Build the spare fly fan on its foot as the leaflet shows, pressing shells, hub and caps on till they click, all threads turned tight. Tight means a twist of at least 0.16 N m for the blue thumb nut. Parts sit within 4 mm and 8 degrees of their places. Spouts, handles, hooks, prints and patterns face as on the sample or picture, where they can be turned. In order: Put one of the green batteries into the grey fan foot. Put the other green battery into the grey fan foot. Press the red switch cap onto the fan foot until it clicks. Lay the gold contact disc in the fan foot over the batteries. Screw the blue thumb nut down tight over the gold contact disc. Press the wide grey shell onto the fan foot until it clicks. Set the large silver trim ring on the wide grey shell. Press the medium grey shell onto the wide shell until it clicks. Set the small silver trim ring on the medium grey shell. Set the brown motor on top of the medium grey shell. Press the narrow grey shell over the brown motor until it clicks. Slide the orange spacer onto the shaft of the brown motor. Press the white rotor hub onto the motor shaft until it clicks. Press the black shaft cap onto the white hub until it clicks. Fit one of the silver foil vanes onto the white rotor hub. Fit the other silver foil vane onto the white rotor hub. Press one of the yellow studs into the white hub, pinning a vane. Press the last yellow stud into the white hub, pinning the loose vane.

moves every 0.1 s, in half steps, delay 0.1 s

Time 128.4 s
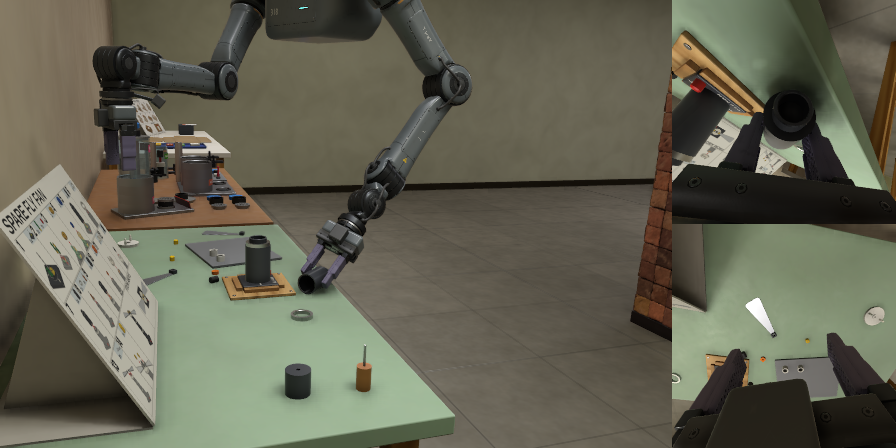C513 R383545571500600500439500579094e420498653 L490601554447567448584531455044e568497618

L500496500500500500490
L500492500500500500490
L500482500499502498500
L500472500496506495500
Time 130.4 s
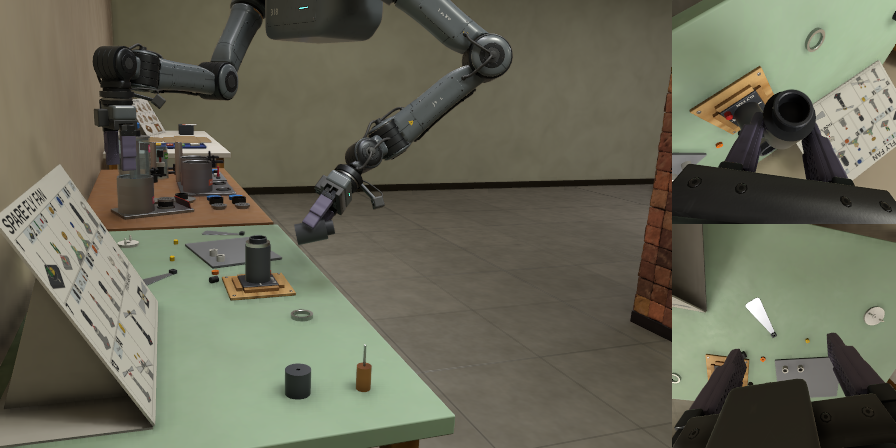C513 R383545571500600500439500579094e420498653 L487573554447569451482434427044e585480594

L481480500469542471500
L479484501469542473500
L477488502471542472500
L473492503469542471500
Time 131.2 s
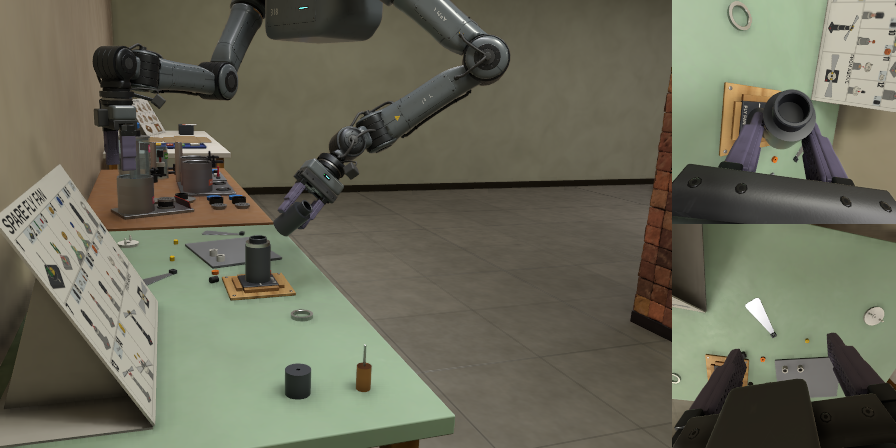C513 R383545571500600500439500579094e420498653 L476568555446570453424436492044e580483583

L472500504469542471500
L472500504469542473500
L472500504469544473500
L471500502469544473500
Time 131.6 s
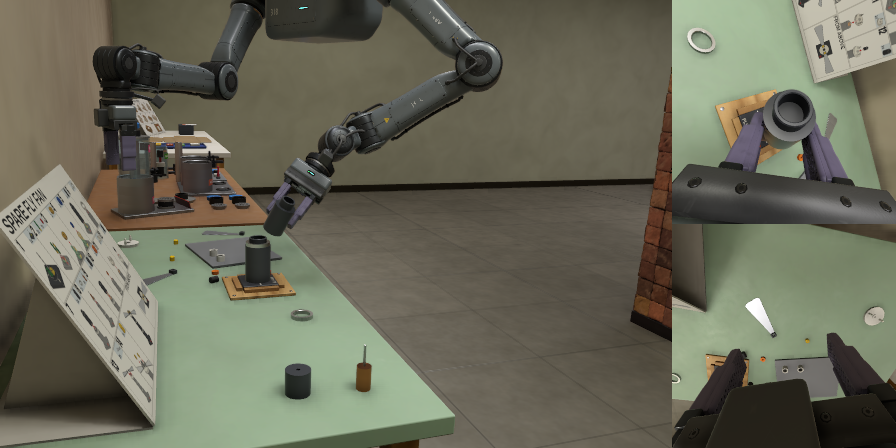C513 R383545571500600500439500579094e420498653 L470568556446570454416457533044e576486579

L471500502469542473500
L472500504469542471500
L473500503472540474500
L477500502475536477500
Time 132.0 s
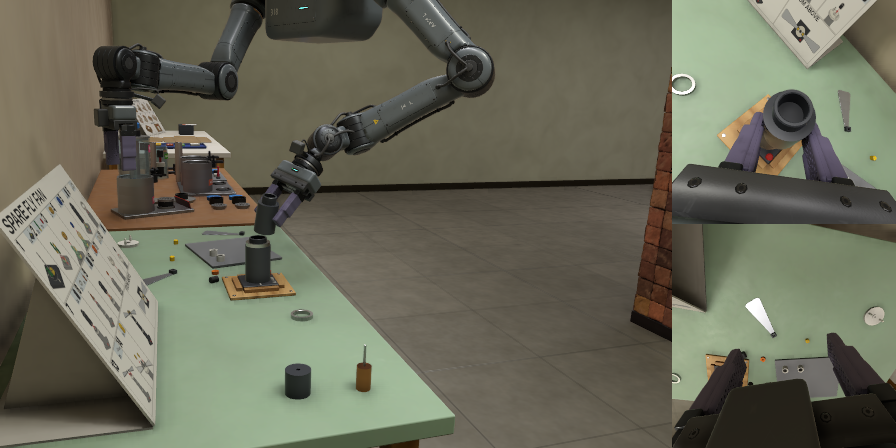C513 R383545571500600500439500579094e420498653 L463568556446571454425485565044e571490575

L483500500480528484500
L487500500486518490500
L494500502494510494500
hold
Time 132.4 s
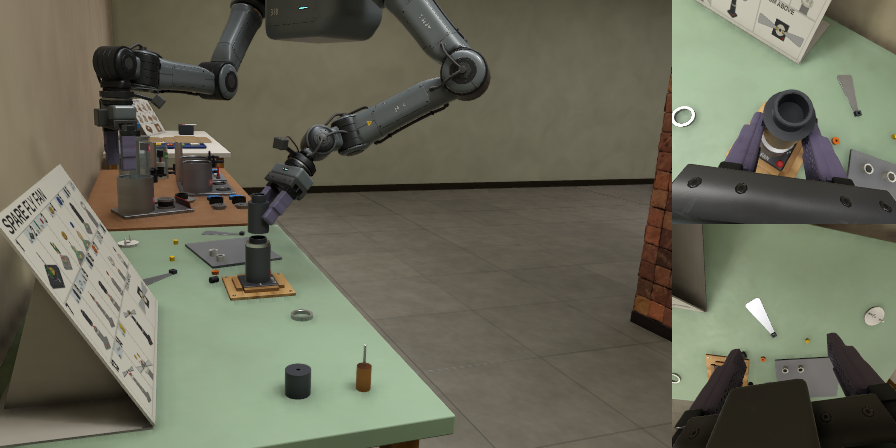C513 R383545571500600500439500579094e420498653 L461569557446571455436500577044e568491573

hold
hold
L500502500
L500506500
L500510500
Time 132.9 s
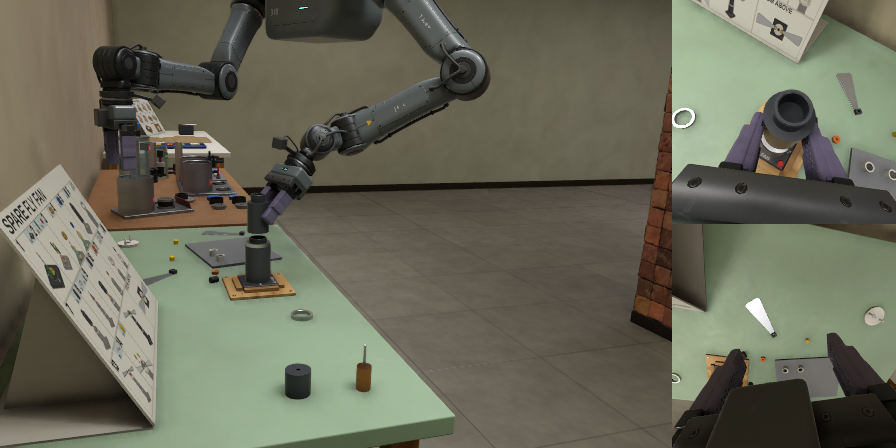C513 R383545571500600500439500579094e420498653 L461569556446571455436500577044e568491573

L499514498
L499516498
L500518500
L503520503499500498500
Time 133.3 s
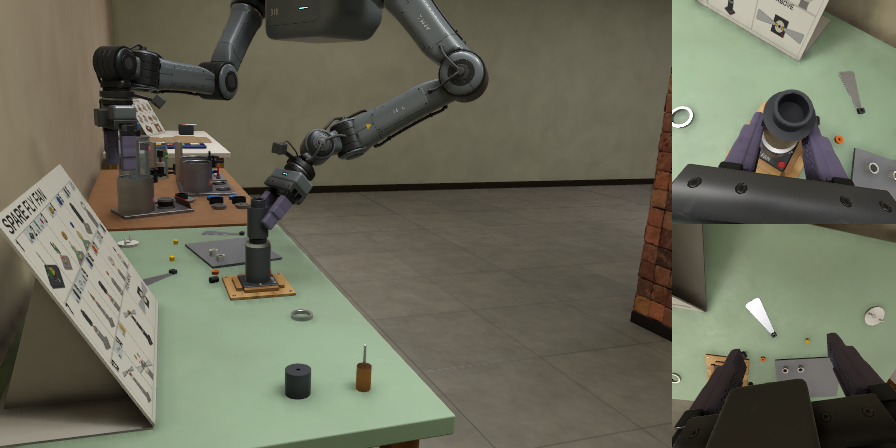C513 R383545571500600500439500579094e420498653 L460572556446571455436499577044e567492573

L503522503
L503522503501500497500
L508526504502502495500
L508532506
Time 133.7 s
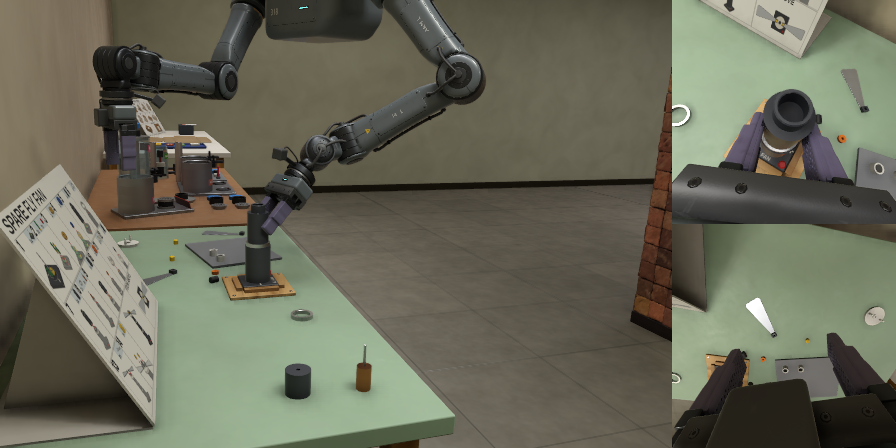C513 R383545571500600500439500579094e420498653 L461574556445570454436500577044e567493574

L510536505504500492500
hold
hold
L505518502504500492500
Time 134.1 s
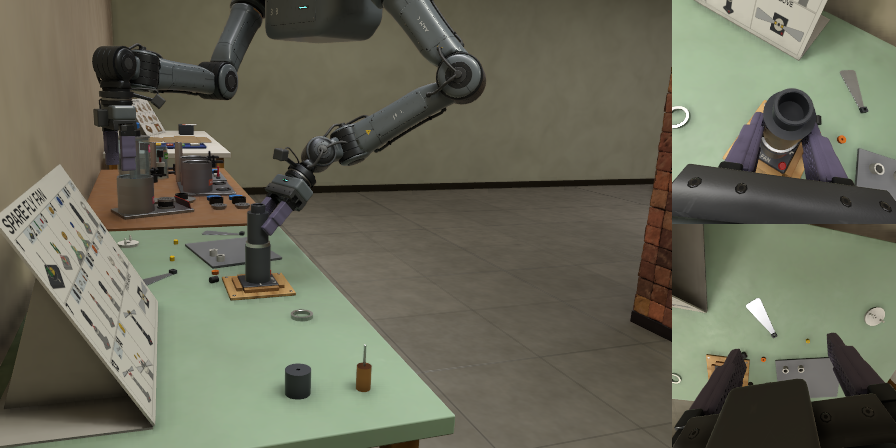C513 R383545570500600500439500579094e420498653 L460574556444569454436500577044e567493575

L501502502504500494500
L500494500503498497500
L500490500
L500490500
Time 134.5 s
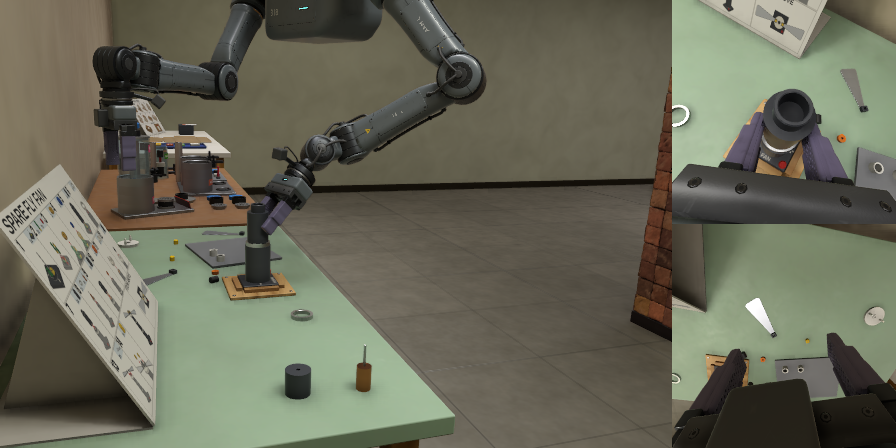C513 R383545571500600500439500579094e420498653 L460574556446570455436500577044e567493574

hold
hold
hold
L500502500
L500506500
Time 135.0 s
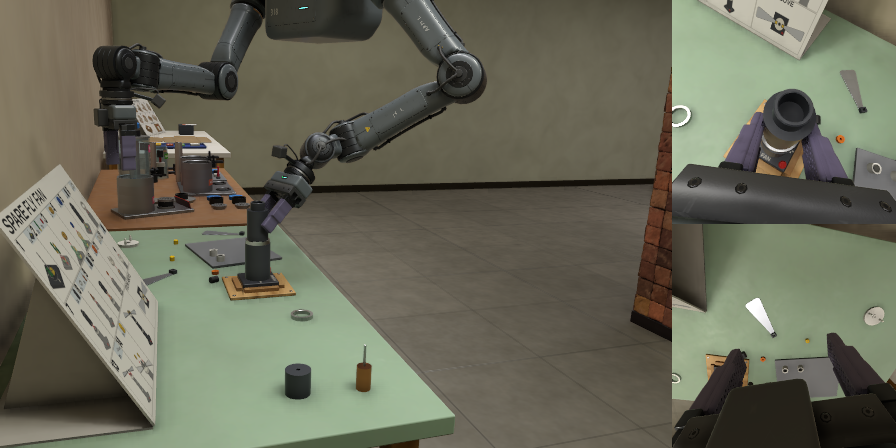C513 R383545571500600500439500579094e420498653 L460573556446571455436500577044e567492574

L500506500
L502506499
hold
hold
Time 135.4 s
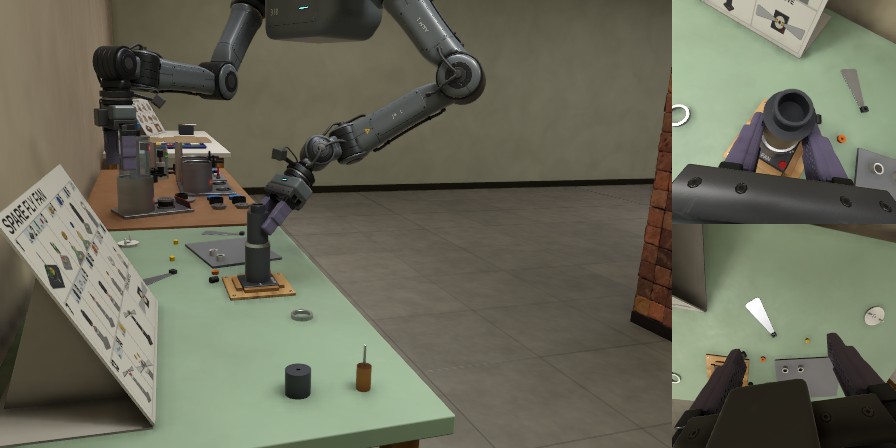C513 R383545571500600500439500579094e420498653 L460574556445570454436500577044e567493574

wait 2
L500502500499500498515
hold
L500502500502500499500
hold
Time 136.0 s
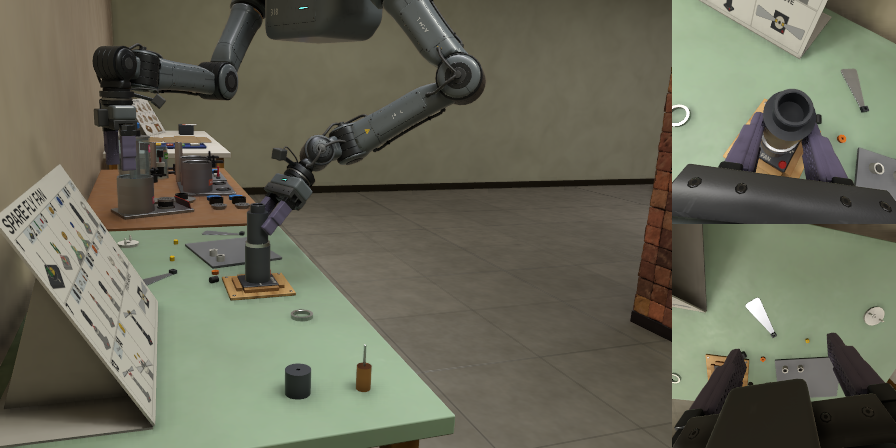C513 R383545571500600500439500579094e420498653 L460574556445570454436500577044e567493574

hold
L500500500
L500498500
L500494500
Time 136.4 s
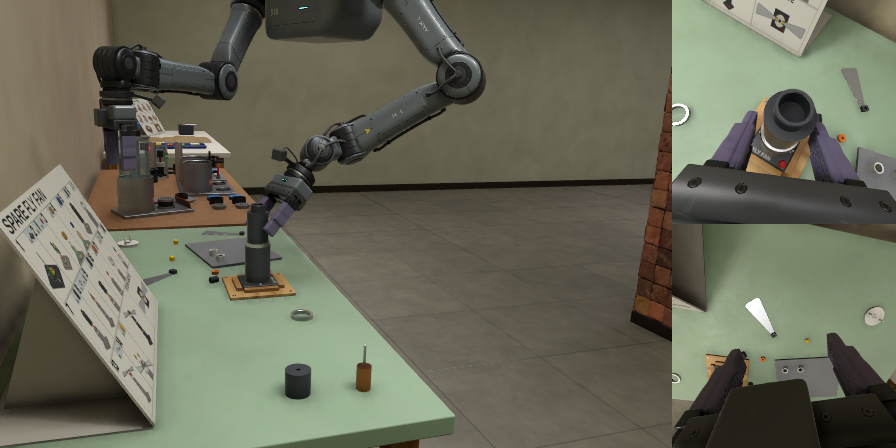C513 R383545571500600500439500579094e420498653 L461574556446571455436500577059e567493574

L500488500
L500478500
L500466500
L500456500
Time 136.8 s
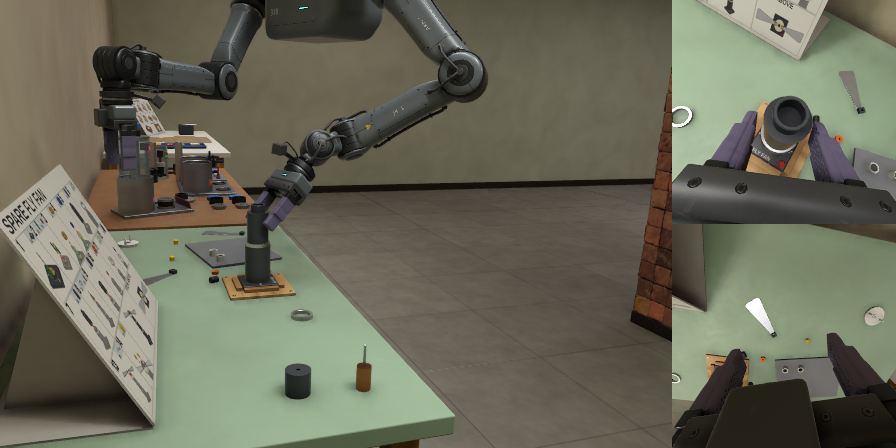C513 R383545571500600500439500579094e420498653 L461570556446571455436500577059e568491572

L500448500
L499448498
L502450495499498498500
L509458484497488499500
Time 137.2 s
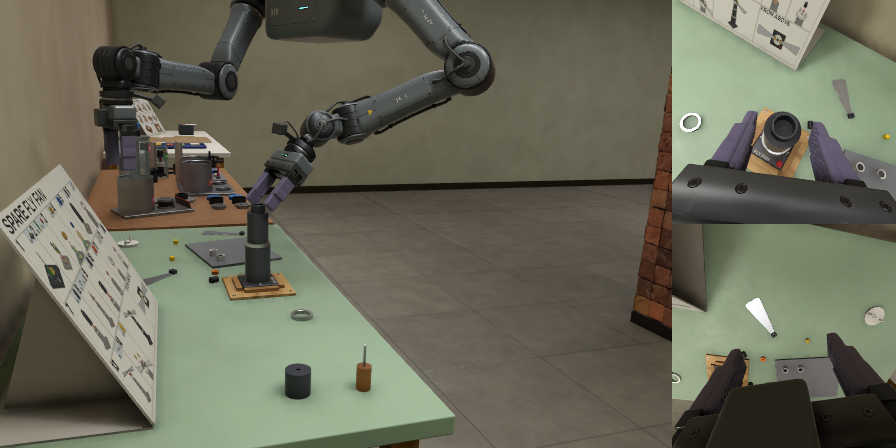C513 R383545571500600500439500579094e420498653 L461558556446571455435500576059e570487569

L515468471499478496500
L524484453501466496500
L533496438502456493500
L539504436507450491500
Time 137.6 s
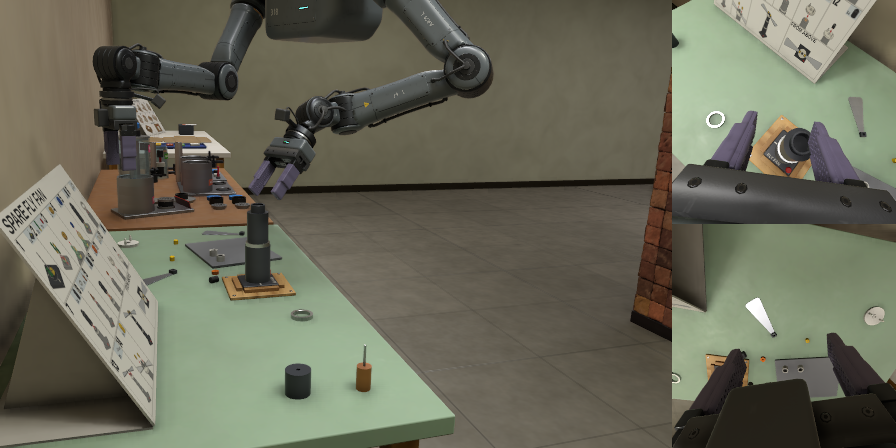C513 R383545571500600500439500579094e420498653 L466554546461573444419503559059e569491574

L542512437513446494500
L540524437517448494500e472532523
L535538443521450495500e477534538
L531556449527454497500e470546585
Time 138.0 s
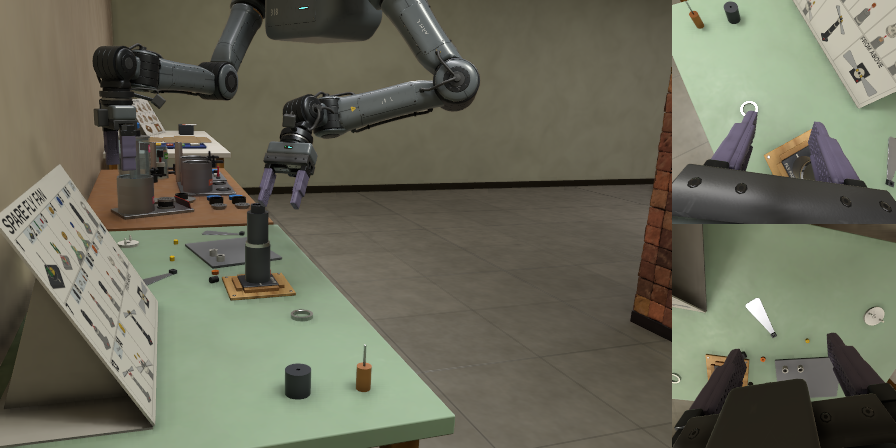C513 R383545571500600500439500579094e420498653 L474559533487582444403501524059e563498580

L530570453532458500500
L532582459534462501500e414560619
L530588460537466502500e384554591
L529590462540468505500
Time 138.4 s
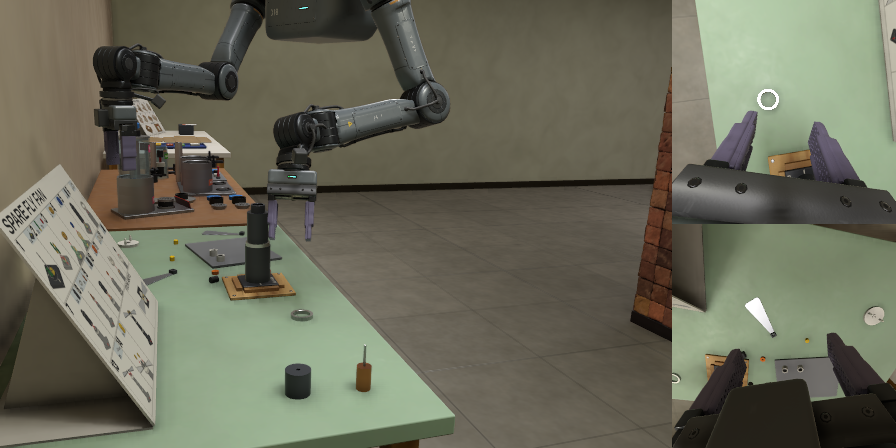C513 R383545571500600500439500579094e420498653 L481577523501594465400499494059e544511604

L524586466541470507500
L518576473536474506500
L515560476531478504500
L512542481522486503500
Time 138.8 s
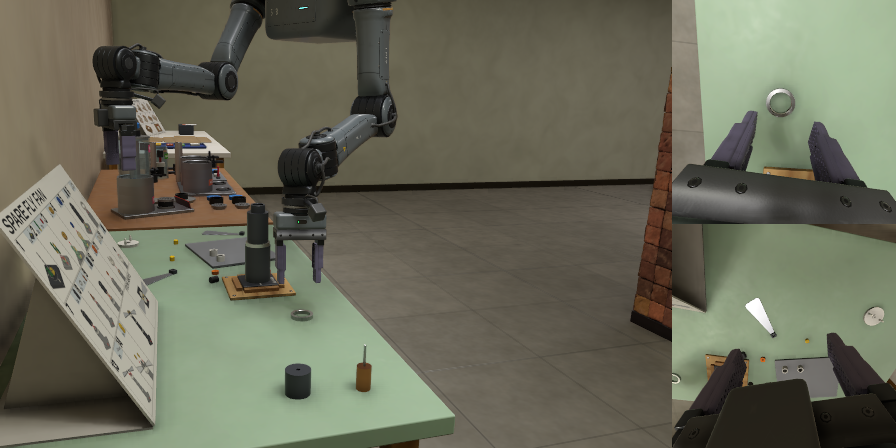C513 R383545571500600500439500579094e420498653 L485594517501600494404499473059e519515601

L509524488513492502500
L504510494
hold
L502500499500500500500
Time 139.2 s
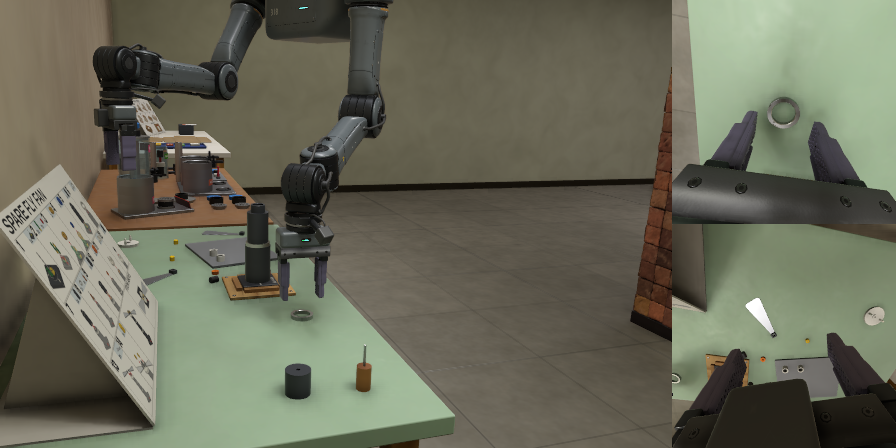C513 R383545571500600500439500579094e420498653 L486597516500600500405500470059e515515597

hold
hold
L500506500
L500514500
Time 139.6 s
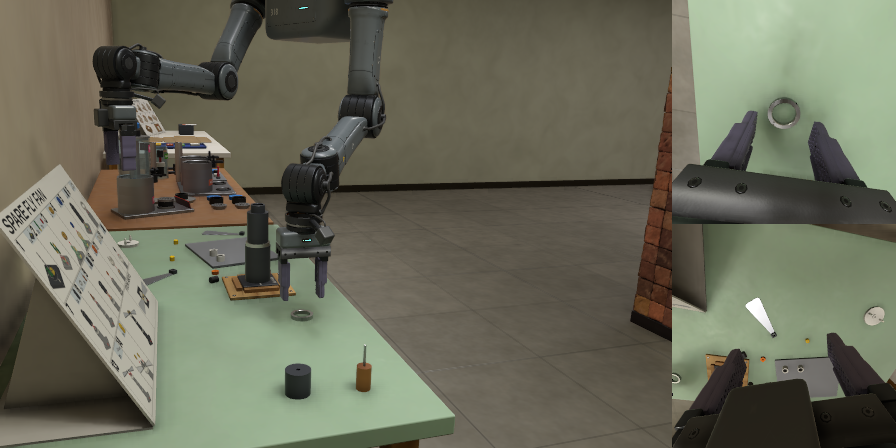C513 R383545571500600500439500579094e420498653 L486598516500600500405500470059e515515597

L500526500
L499534498
L500534500
L498526501
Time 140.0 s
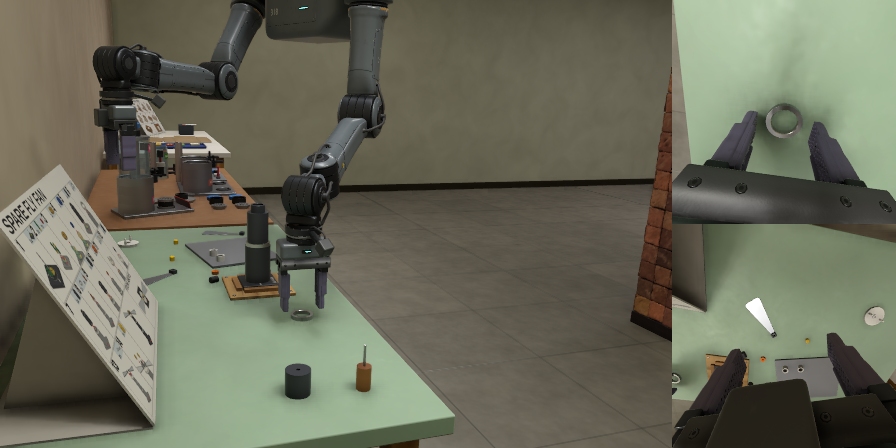C513 R383545571500600500439500579094e420498653 L486604516500600500405500470059e514515595

L500518500
L500510500
hold
hold
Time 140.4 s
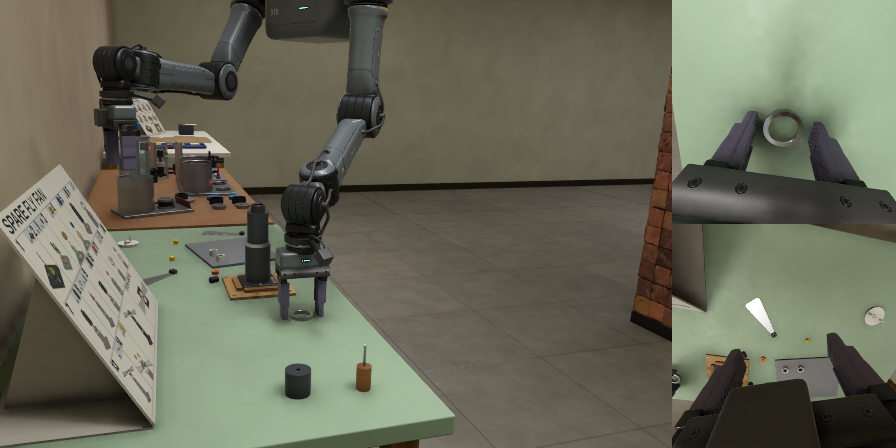C513 R383545571500600500439500579094e420498653 L486607516500600500405500470059e514515593

hold
L500500500500500500460
L500500500500500500460
L500500500500500500460
hold
L500500500500500500460
L500500500500500500490
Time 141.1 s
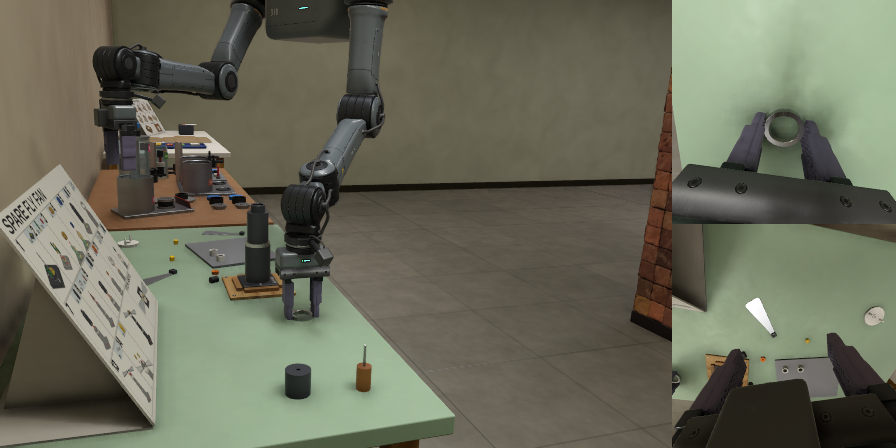C513 R383545571500600500439500579094e420498653 L486607516500600500405500470041e514515594

L500498500500500500490
L500492500500500500490
L501482502
L499470504e498502518
L493454511500504500500
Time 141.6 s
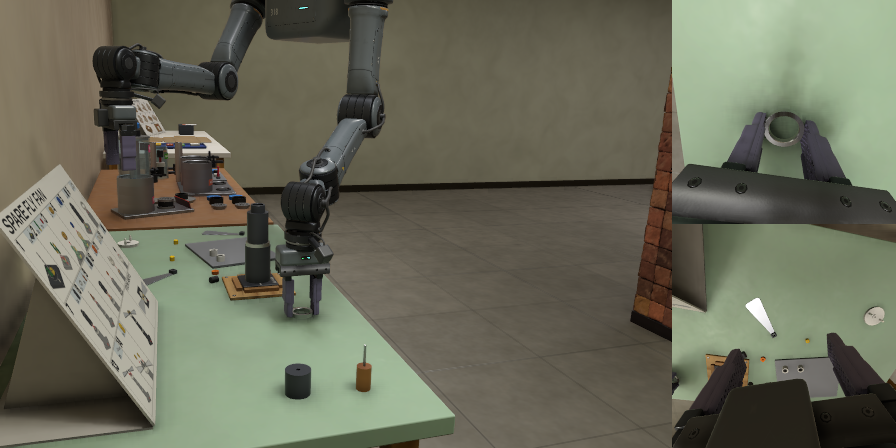C513 R383545571500600500439500579094e420498653 L486604516500600500405500470041e514515596

L485438518500508500500
L483428525500510500500
L478422533500512500500
L474418541502514499500
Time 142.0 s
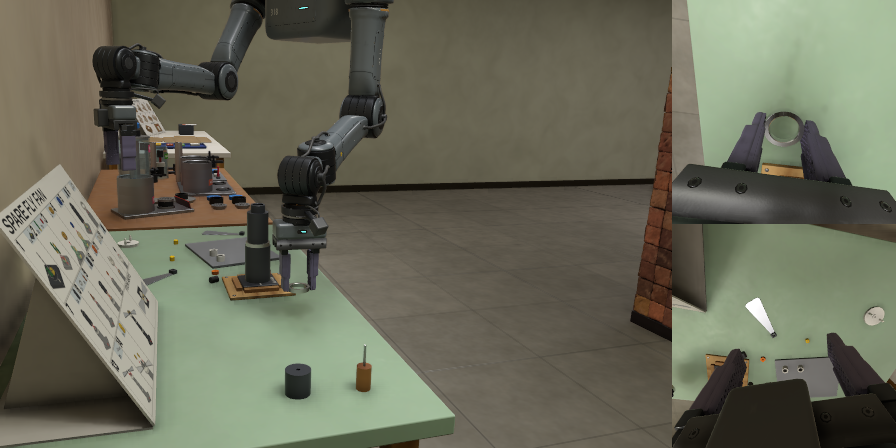C513 R383545571500600500439500579094e420498653 L483590520500600499403500476041e517515604

L472416541502516499500
L472416541502516499500
L471416544502516499500
L470424547500516500500
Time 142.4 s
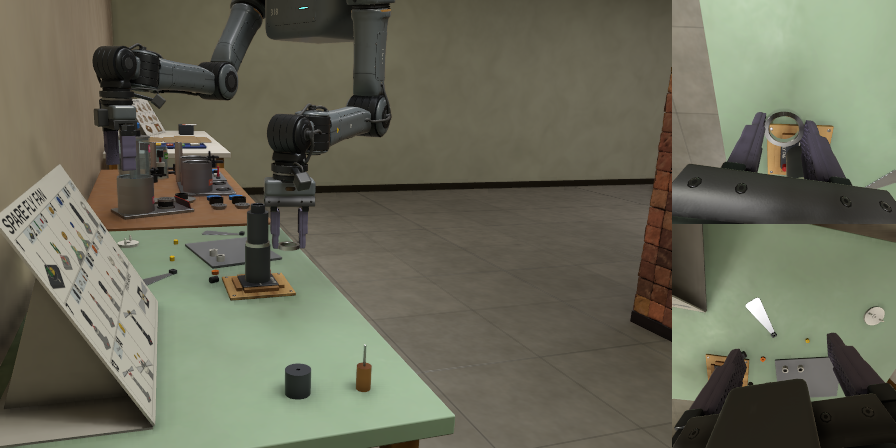C513 R383545571500600500439500579094e420498653 L477571530500600500401500487041e520515610

L465436552500516500500e517498517
L460454563502516499500e520498514
L452472570503516501500e520496514
L452486570501514502500e519496512
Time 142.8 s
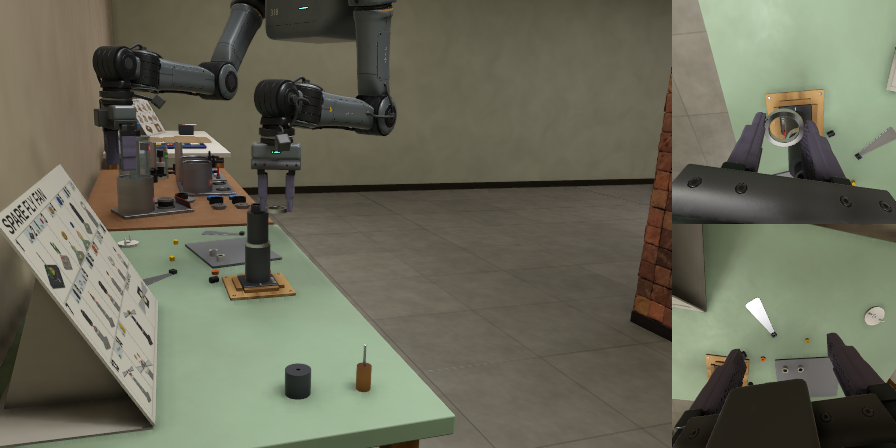C513 R383545571500600500439500579094e420498653 L469558542500600500400500500041e525514614

L458494563500512500500
L468500549500508500500
L480502533502506499500
L489500517
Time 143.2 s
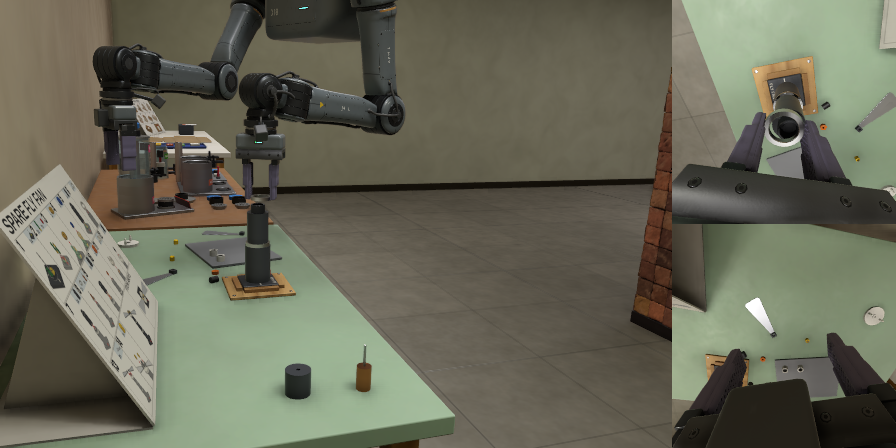C513 R383545571500600500439500579094e420498653 L461557555500600499400500508041e528514614

L496500506
L498500501
hold
hold
L500502500
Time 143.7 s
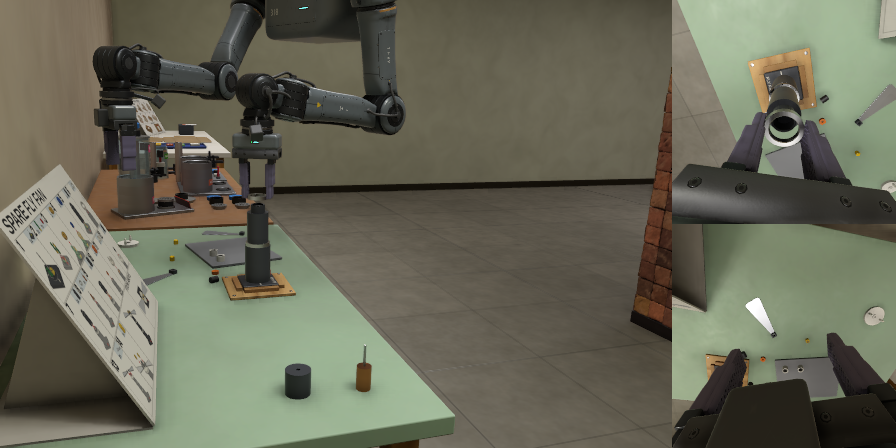C513 R383545571500600500439500579094e420498653 L460557556501600500400501509041e528514614

L500506500
L500510500
L500514500
L501516502
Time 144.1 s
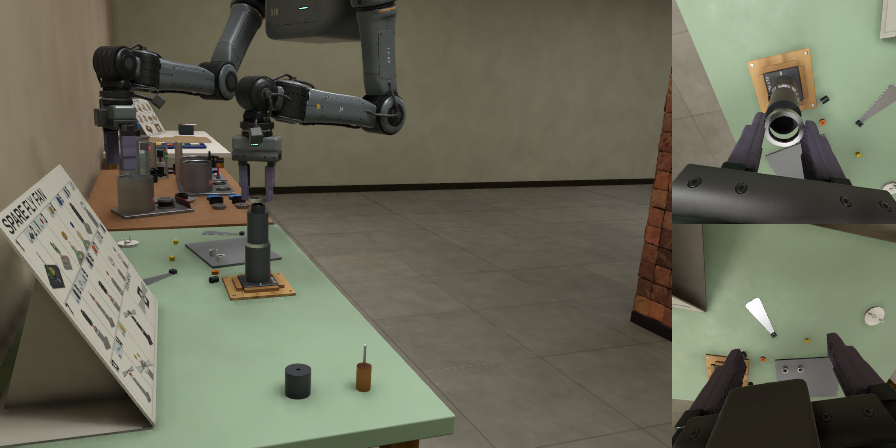C513 R383545571500600500439500579094e420498653 L460559556501600500400501508041e528514614

L501516502
L500518500
L499520498
L499516498
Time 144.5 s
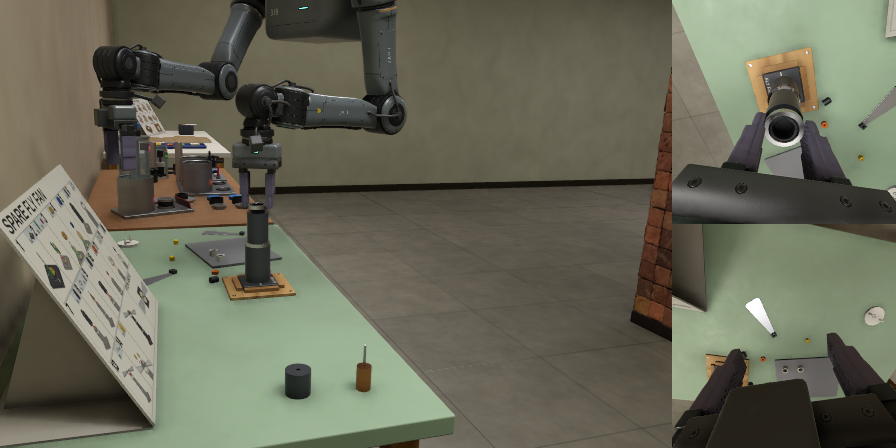C513 R383545571500600500439500579094e420498653 L460563556501600500400501509041e529514614

L500510500499500503500
hold
L500502500500500500500
hold
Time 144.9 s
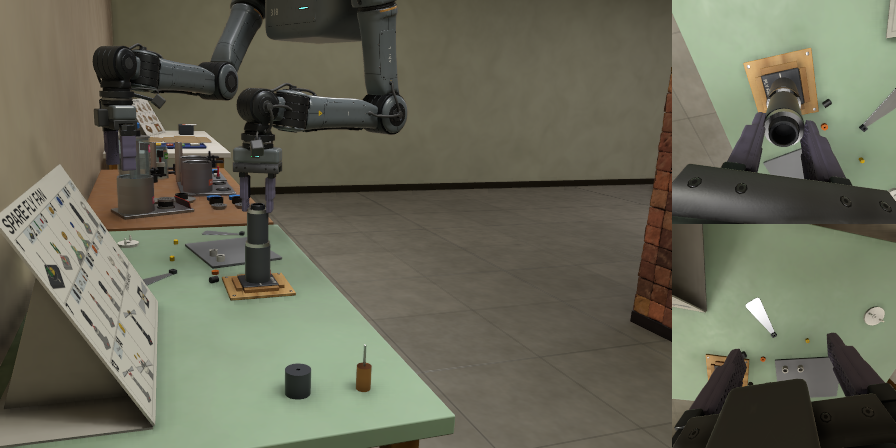C513 R383545571500600500439500579094e420498653 L460564556500600500400500508041e529514615

hold
L501502502500500500510
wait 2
L500502500
hold
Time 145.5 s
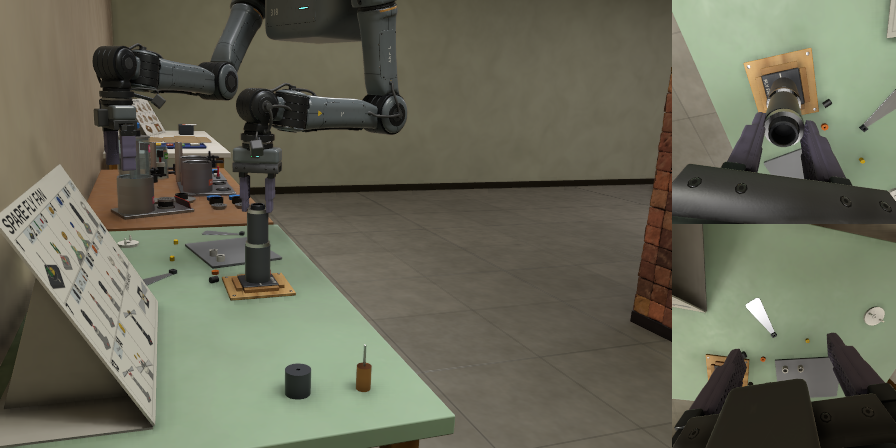C513 R383545571500600500439500579094e420498653 L460565556500600500400500508049e529514615

hold
L500498500
L500494500
L500488500
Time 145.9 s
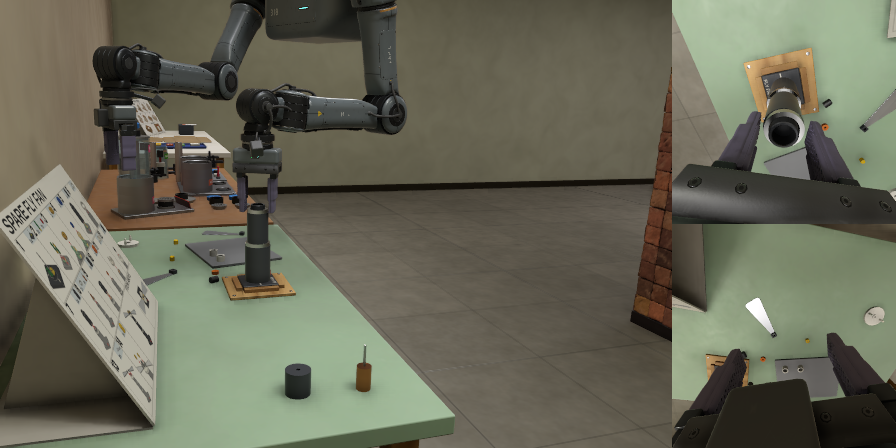C513 R383545571500600500439500579094e420498653 L460564556500600500400500508051e529514615

L501476497
L504468492
L510468480498498501500
L518472462496496499500
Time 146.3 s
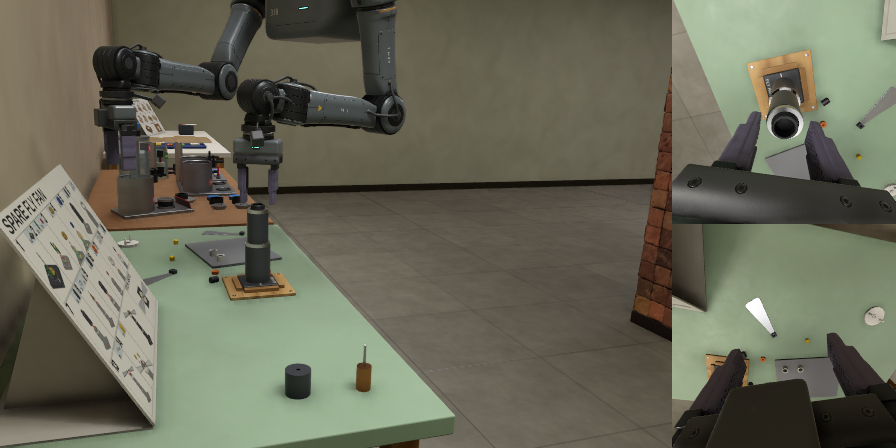C513 R383545571500600500439500579094e420498653 L461558554500600499400500508051e528514615

L531484438495494498500
L539498418492492496500
L542504409492490496500
L546506408491490499500
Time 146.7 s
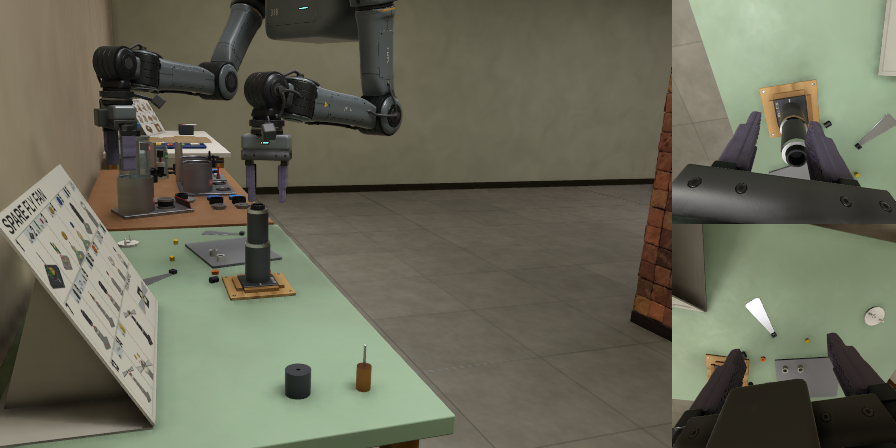C513 R383545571500600500439500579094e420498653 L469557538502600495400502502051e525515609

L546508406491490499500
L547512405490490497500
L547510403490490497500
L546510406489490500500
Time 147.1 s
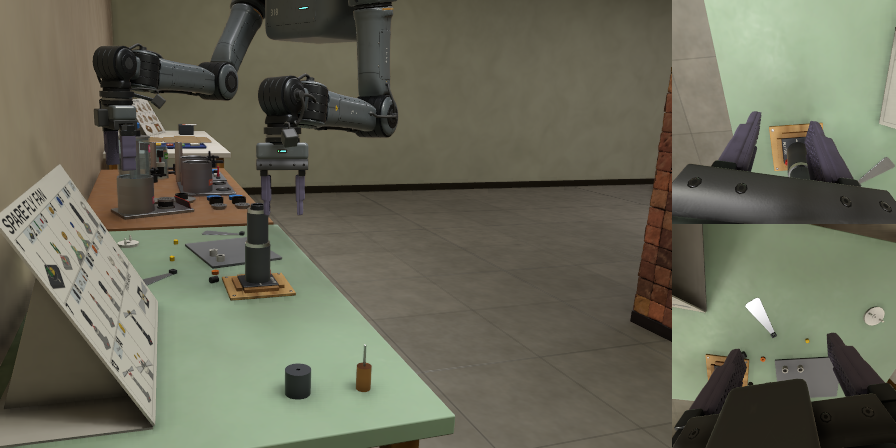C513 R383545571500600500439500579094e420498653 L479559517504599489400503494051e523515600

L546510406489490500500
L546510408491490499500
L547508405491490499500
L546508406489490498500
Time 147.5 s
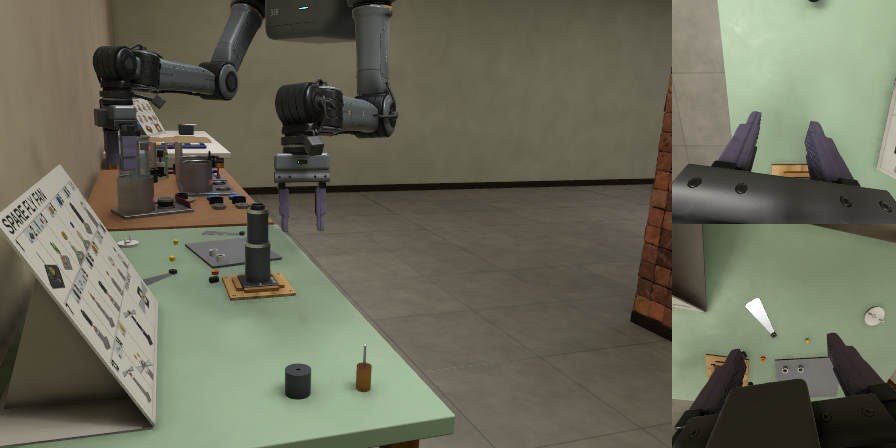C513 R383545571500600500439500579094e420498653 L489561496505598482401503486051e521514589

L546510406489490498500
L546510406489492500500
L546508406490492501500e496482440
L546508408491490499500e495478438
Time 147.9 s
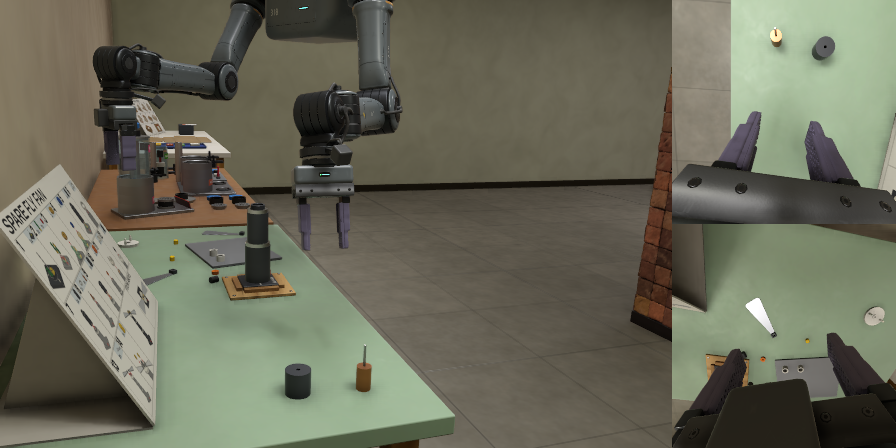C513 R383545571500600500439500579094e420498653 L499563475507597476402502479051e522511575

L546510408491490499500
L546510408489492500500
L541508416489492500500
L533506431492492501500
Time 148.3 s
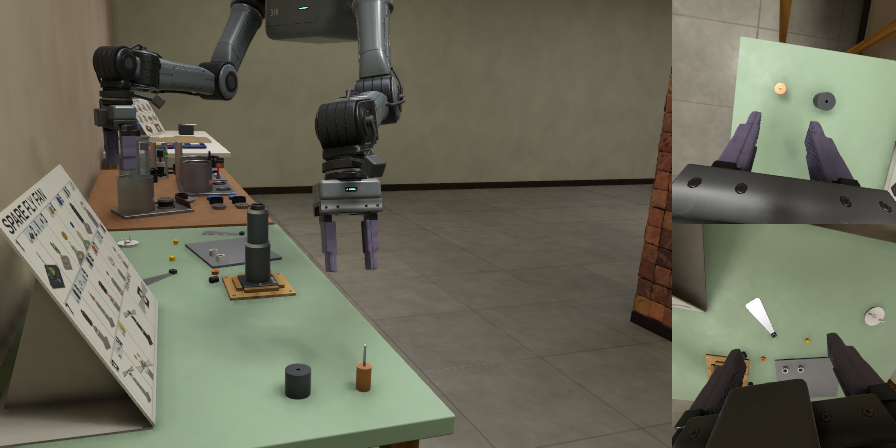C513 R383545571500600500439500579094e420498653 L509565455510595470404501472051e521504560

L522504454
L514502472496498499500
L506502487
hold
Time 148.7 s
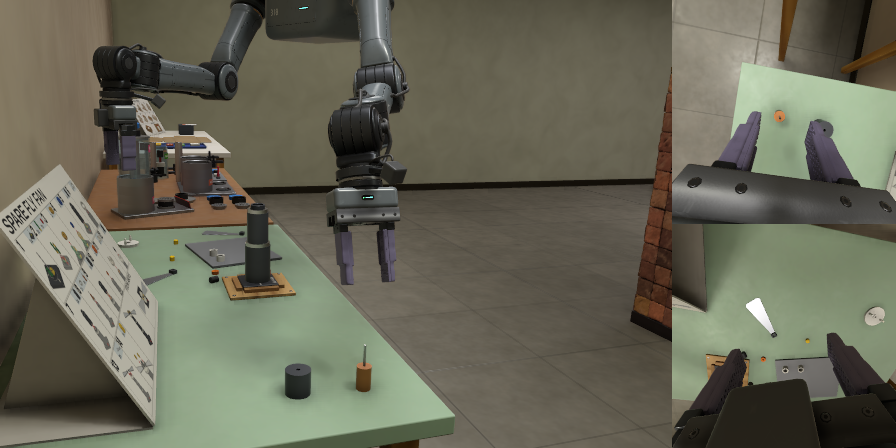C513 R383545571500600500439500579094e420498653 L513566447510594467405500470051e521500554

hold
hold
R500510500e500510500 L501510502e494510502
R500526500e500526500 L500526500e494526500
R501540502e500538500 L498542501e497538499
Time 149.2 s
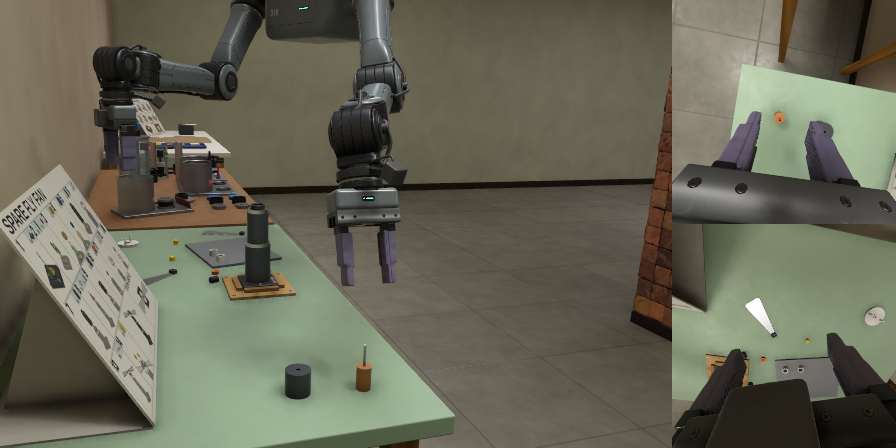C513 R383547571500600500439500579094e420500653 L513568447510594467405500470051e521502554

R500548500e500542500 L501550502e501540497
R500548500e500540500 L500548500e501540497
R500544500e500540500 L500542500e499540498
R500540500e500540500 L500538500e500540500
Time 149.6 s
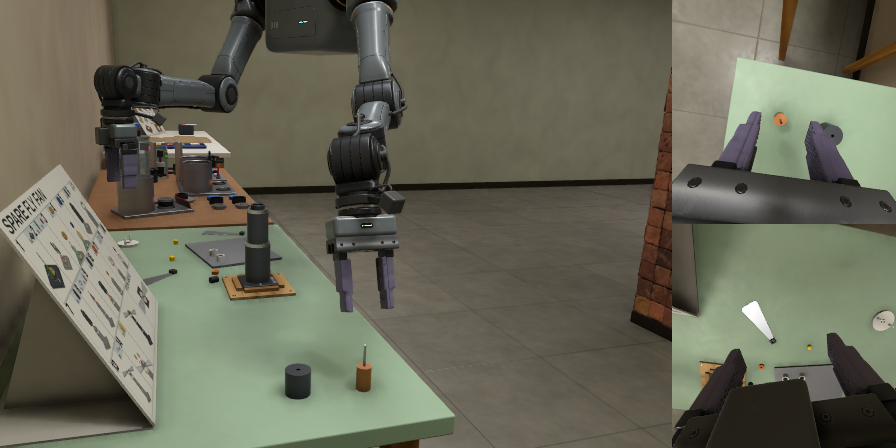C513 R383557571500600500439500579094e420510653 L513578448510594467405500470051e521511554

R500532500e500540500 L500532500e500540500
R500520500e499534498 L500520500e501536502
hold
hold
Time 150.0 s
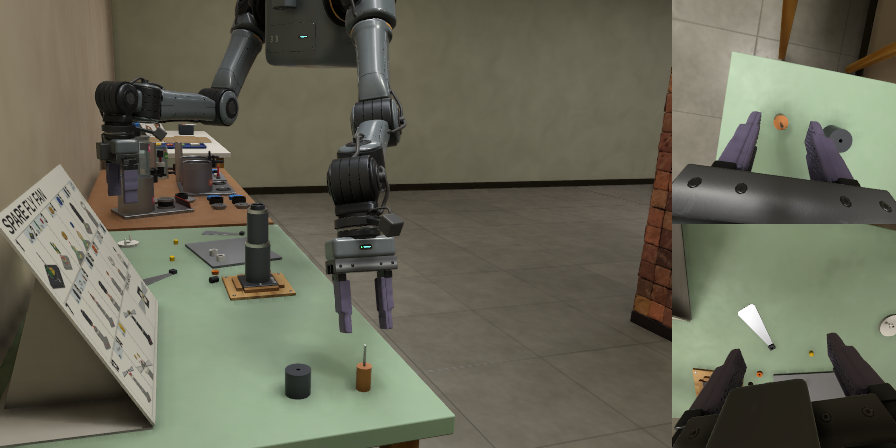C513 R383564571500600500439500579094e420516653 L513584448510594467405500470051e521518554

hold
hold
hold
L500508500500500500487
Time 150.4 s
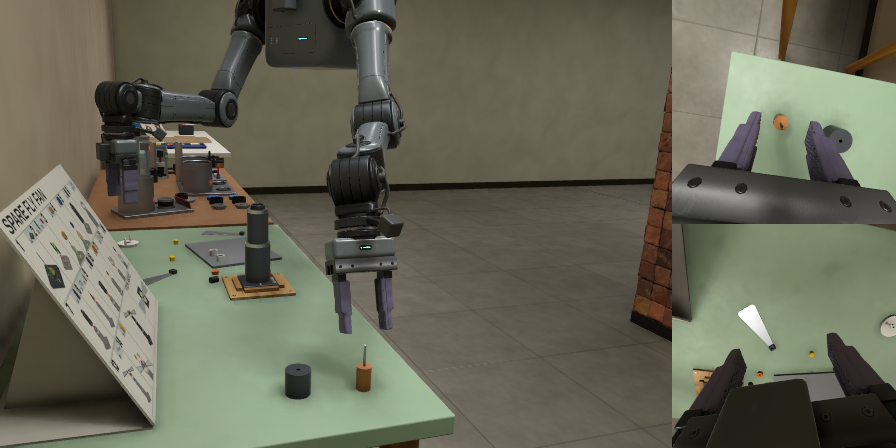C513 R383563571500600500439500579094e420516653 L513584448510594467405500470051e521518554

R500500500 L502516499
L503530501
L501542502502500499500
L501550502
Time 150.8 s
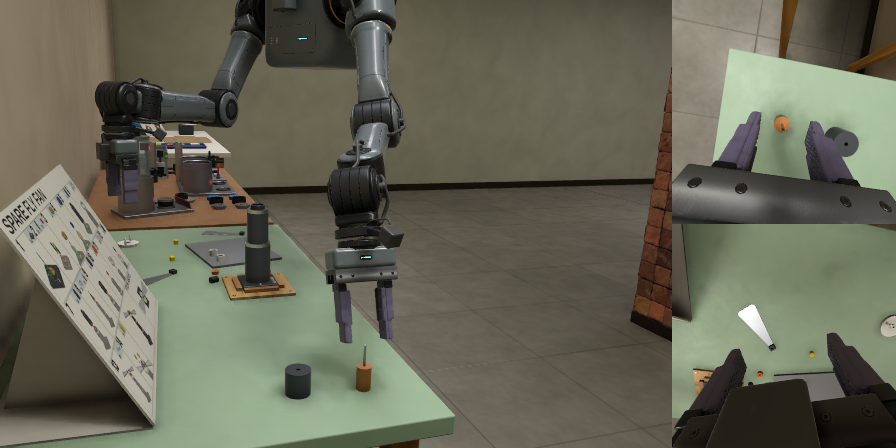C513 R383563571500600500439500579094e420516653 L513590448510594468405500470038e520517552

L500548500
L500542500
L500534500
L499520498
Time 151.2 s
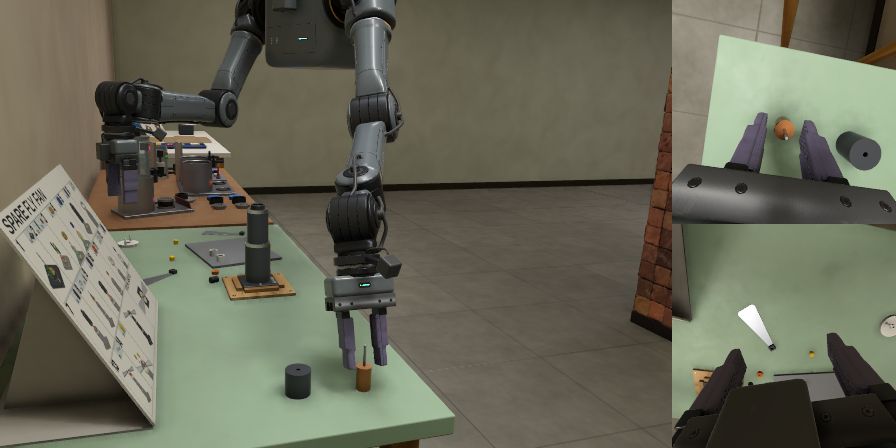C513 R383563571500600500439500579094e420516653 L513600448511594468405500470038e518514549

L500510500
L500504500
hold
hold
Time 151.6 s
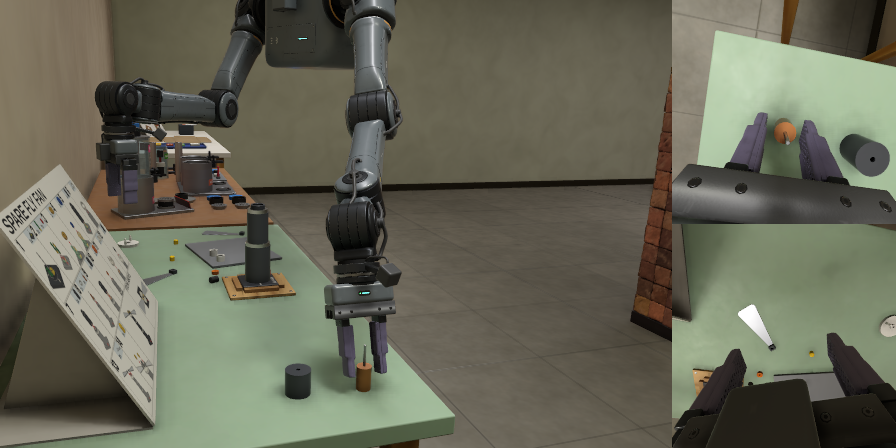C513 R383563571500600500439500579094e420516653 L513601448511594468405500470038e518513548

L500500500500500500462
hold
hold
hold
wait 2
